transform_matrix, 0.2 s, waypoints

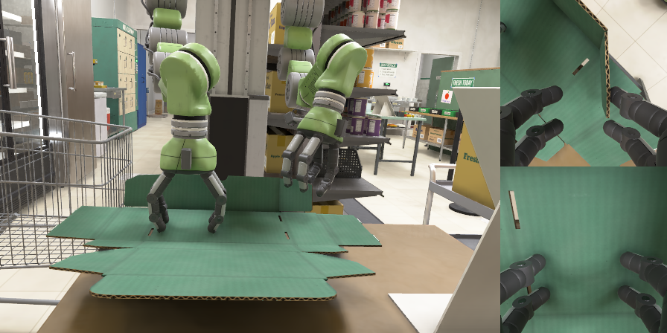R 613 -81 18, 1 0 -100, 2 100 0, 70, tips 18 -43 146, 18 43 147, -18 42 146, -18 -43 147. L 556 136 74, 19 -25 -95, -62 72 -31, 41, tips 19 29 147, 18 -28 147, -18 -28 147, -18 28 147. Base. Camera 1224 -35 253, -97 9 -21, 8 100 5
right matrix: -1.000 0.017 0.008 0.613 0.017 1.000 0.004 -0.081 -0.008 0.004 -1.000 0.018; gripper: 0.070; thumb: 0.018 -0.043 0.146; index: 0.018 0.043 0.147; middle: -0.018 0.042 0.146; ring: -0.018 -0.043 0.147
left matrix: -0.759 -0.622 0.192 0.556 -0.651 0.718 -0.246 0.136 0.015 -0.312 -0.950 0.074; gripper: 0.041; thumb: 0.019 0.029 0.147; index: 0.018 -0.028 0.147; middle: -0.018 -0.028 0.147; ring: -0.018 0.028 0.147
base: 0.000 0.000 0.000

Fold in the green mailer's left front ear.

right matrix: -1.000 0.017 0.001 0.611 0.017 1.000 0.001 -0.083 -0.001 0.001 -1.000 0.008; gripper: 0.069; index: 0.018 0.042 0.147; ring: -0.018 -0.048 0.147
left matrix: -0.757 -0.623 0.197 0.577 -0.653 0.717 -0.244 0.099 0.011 -0.313 -0.950 0.083; gripper: 0.040; thumb: 0.018 0.027 0.147
